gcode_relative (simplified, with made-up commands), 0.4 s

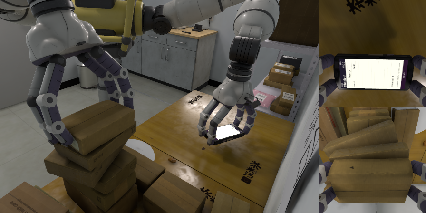R 870 242 308, 21 31 -93, -83 55 0, 152, tips 29 -91 236, 29 86 235, -29 86 235, -29 -91 235. L 560 665 76, 1 0 -100, 49 -87 1, 159, tips 30 94 236, 29 -91 235, -29 -91 235, -29 94 234. Camera 1290 417 591, -87 -3 -50, -6 100 4

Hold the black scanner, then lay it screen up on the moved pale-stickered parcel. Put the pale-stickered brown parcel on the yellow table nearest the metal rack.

T1 G91 G1 X-9.6 Y3.0 Z37.6 A0.0 B0.0 C0.0 S137.3
T2 G91 G1 X-12.5 Y18.9 Z21.7 A0.0 B0.0 C0.0 S144.5
